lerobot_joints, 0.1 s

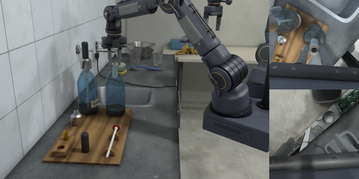R joints -1 5 16 92 -20 90 18, 388 -219 392, 0 0 -100, 0 100 0, 110. L joints -7 39 -19 62 -9 79 -34, 572 307 269, -1 1 -100, -47 -88 0, 31. Torso joints 582. Base. Camera -421 1163 587, 67 -67 -33, -71 -71 0
{"right_j1.pos": -1.3, "right_j2.pos": 5.0, "right_j3.pos": 15.6, "right_j4.pos": 91.6, "right_j5.pos": -20.4, "right_j6.pos": 89.7, "right_j7.pos": 18.2, "right_grip.pos": 100, "left_j1.pos": -6.8, "left_j2.pos": 38.6, "left_j3.pos": -19.4, "left_j4.pos": 62.0, "left_j5.pos": -8.6, "left_j6.pos": 78.6, "left_j7.pos": -34.5, "left_grip.pos": 28, "t1.pos": 581.6, "forward.pos": 0.0, "left.pos": 0.0, "turn_left.pos": 0.0}

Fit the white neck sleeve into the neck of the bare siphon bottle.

{"right_j1.pos": -1.3, "right_j2.pos": 5.0, "right_j3.pos": 15.6, "right_j4.pos": 91.6, "right_j5.pos": -20.5, "right_j6.pos": 89.7, "right_j7.pos": 18.2, "right_grip.pos": 100, "left_j1.pos": -6.8, "left_j2.pos": 38.7, "left_j3.pos": -19.5, "left_j4.pos": 62.1, "left_j5.pos": -8.7, "left_j6.pos": 78.6, "left_j7.pos": -34.5, "left_grip.pos": 40, "t1.pos": 581.5, "forward.pos": 0.0, "left.pos": 0.0, "turn_left.pos": 0.0}
